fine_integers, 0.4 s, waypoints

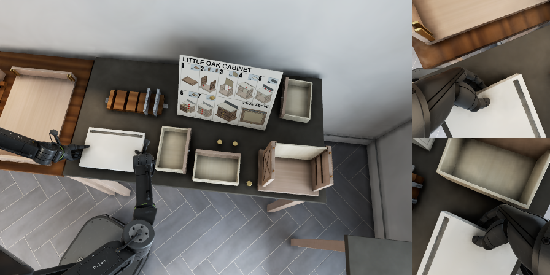R 588 -56 916, 9 84 -53, 23 -54 -81, 15, tips 13 26 104, 20 56 106, 5 52 105, -9 34 53, -18 34 47. L 493 163 917, 67 -51 -54, 24 -54 81, 16, tips 14 -28 104, 20 -58 105, 5 -54 105, -8 -34 52, -17 -33 47. Base. Camera 431 -473 2087, 29 16 -94, 49 -87 1
58757,-5553,91628,-21325,-1958,-2367,1528,1322,2630,10425,1965,5607,10565,541,5230,10502,-857,3419,5267,-1760,3382,4722,49261,16261,91734,21143,6906,6997,1555,1354,-2756,10413,2009,-5769,10547,517,-5371,10507,-840,-3375,5240,-1745,-3313,4710,0,0,0

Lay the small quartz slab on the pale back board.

58877,-6147,96887,-21360,-1973,-2393,53,1417,4434,9795,1813,4213,10165,459,4080,10004,-851,3409,4949,-1788,3360,4413,49381,15628,96740,21180,6910,7007,0,1382,-4549,9772,1823,-4489,10174,521,-4278,9981,-834,-3371,4967,-1745,-3313,4511,-4,2,1
